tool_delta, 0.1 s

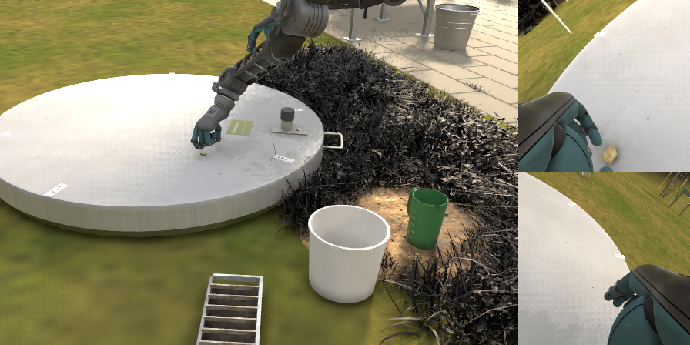R 26 474 1891, 0 100 0, -80 0 60, 96, tips 15 -12 123, 21 106 124, 4 106 125, -13 107 122. L -140 670 1441, 1 100 0, 67 -1 75, 16, tips 17 -25 106, 18 -69 107, 6 -43 74, -10 -40 66. Base. Camera 801, 1 46 89, 100 -3 0

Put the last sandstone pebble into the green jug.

R500500500 L500498502500500500501t500500500i500500500m500500500r500500500 B500500500
